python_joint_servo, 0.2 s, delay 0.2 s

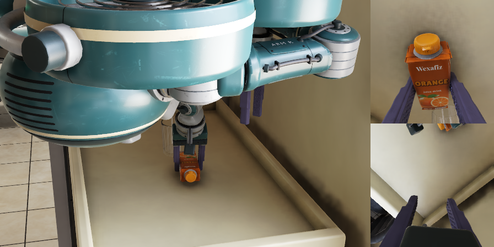R joints 92 43 -80 108 -85 100 158, 324 -155 1226, 0 0 -100, 100 -4 0, 46. L joints 74 1 -110 73 -124 76 -60, 395 42 1025, 34 23 -91, -59 81 -2, 47. Torso joints 783. Camera -660 -596 1631, 79 49 -37, 52 -85 0
right.servo_j([1.604, 0.748, -1.398, 1.887, -1.482, 1.746, 2.757])
right.gripper.move(0.046)
left.servo_j([1.287, 0.021, -1.923, 1.271, -2.162, 1.330, -1.039])
left.gripper.move(0.047)
torso.move(0.783)

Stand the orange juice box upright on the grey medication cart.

left.servo_j([1.352, 0.192, -1.783, 1.490, -2.076, 1.325, -0.899])
left.gripper.move(0.041)
